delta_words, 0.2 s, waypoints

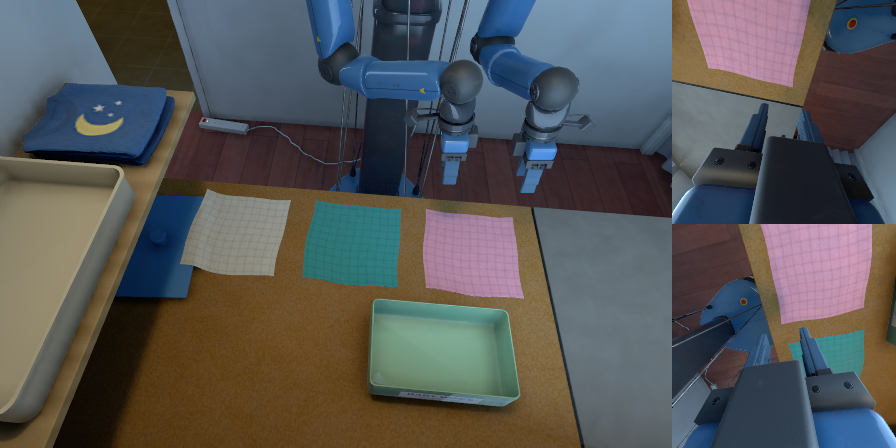R 262 705 617, 13 99 -8, -13 -6 -99, 44. L 430 706 596, 13 98 -12, 12 10 99, 44. Base. Camera 862, 1 83 56, 100 -2 0

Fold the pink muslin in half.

R down 19 L down 19
